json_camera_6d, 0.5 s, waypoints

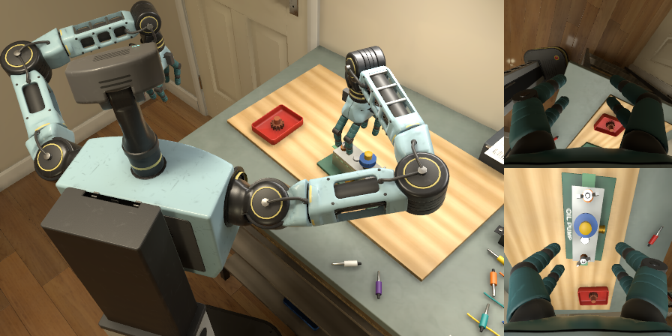R 261 -78 1206, 8 66 75, -77 52 -37, 76, tips 18 -46 131, 19 46 131, -19 46 131, -19 -46 131. L -245 -226 1370, 9 66 74, 38 -71 59, 60, tips 19 38 131, 19 -38 131, -19 -38 130, -19 37 131. Base. Camera 1033, -9 -66 -75
{"right": {"position": [0.261, -0.078, 1.206], "rotation": [0.632, 0.547, -0.548, -0.770, 0.520, -0.369], "gripper": 0.076, "thumb": [0.018, -0.046, 0.131], "index": [0.019, 0.046, 0.131], "middle": [-0.019, 0.046, 0.131], "ring": [-0.019, -0.046, 0.131]}, "left": {"position": [-0.245, -0.226, 1.370], "rotation": [-0.920, -0.232, 0.316, 0.382, -0.712, 0.589], "gripper": 0.060, "thumb": [0.019, 0.038, 0.131], "index": [0.019, -0.038, 0.131], "middle": [-0.019, -0.038, 0.130], "ring": [-0.019, 0.037, 0.131]}, "base": [0.000, 0.000, 0.000]}

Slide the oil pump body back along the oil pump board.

{"right": {"position": [0.277, -0.070, 1.197], "rotation": [0.562, 0.585, -0.584, -0.822, 0.473, -0.317], "gripper": 0.076, "thumb": [0.019, -0.046, 0.132], "index": [0.019, 0.046, 0.131], "middle": [-0.019, 0.046, 0.131], "ring": [-0.019, -0.046, 0.131]}, "left": {"position": [-0.245, -0.226, 1.370], "rotation": [-0.920, -0.231, 0.317, 0.382, -0.714, 0.587], "gripper": 0.059, "thumb": [0.019, 0.038, 0.131], "index": [0.019, -0.038, 0.131], "middle": [-0.019, -0.038, 0.131], "ring": [-0.019, 0.038, 0.131]}, "base": [0.000, 0.000, 0.000]}
